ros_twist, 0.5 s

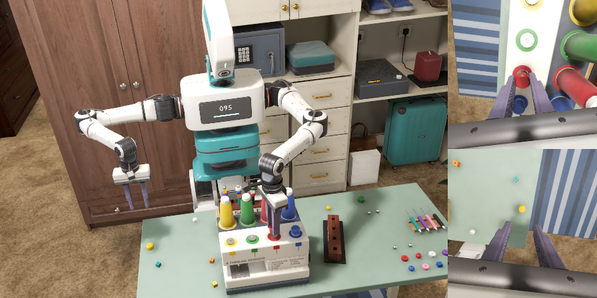R 342 -376 232, 0 0 -100, 0 -100 0, 45. L 579 93 243, 0 0 -100, -97 -26 0, 28. Base. Camera 1663 -105 1270, -84 5 -54, 11 99 -9

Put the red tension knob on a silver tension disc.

right_twist: {linear: {x: 0.000, y: 0.000, z: 0.000}, angular: {x: 0.00, y: 0.00, z: 0.00}}
right_gripper: {position: 0.045}
left_twist: {linear: {x: 0.000, y: 0.000, z: -0.026}, angular: {x: 0.00, y: 0.00, z: 0.00}}
left_gripper: {position: 0.020}
cmd_vel: {linear: {x: 0.000, y: 0.000}, angular: {z: 0.000}}
